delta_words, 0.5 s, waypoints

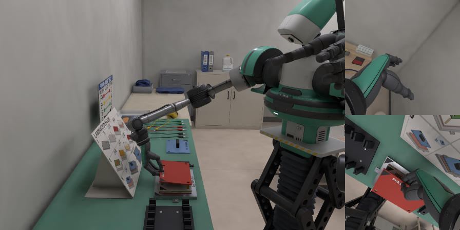R -22 539 1127, 90 42 -11, -43 90 -7, 0, tips 19 62 112, 21 72 127, 4 70 126, -12 71 121, -28 80 110. L 206 38 484, -93 29 -24, -22 8 97, 96, tips 15 12 123, 21 -106 124, 4 -106 125, -13 -107 122, -28 -104 102. Base. Camera 623, 0 26 96, 100 -2 0

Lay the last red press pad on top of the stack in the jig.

R right 1 down 11 away 1 tipnear 3 tipleft 2t503514488i499488498m501491497r500499500l500500500 L right 0 tipaway 0 B500500500
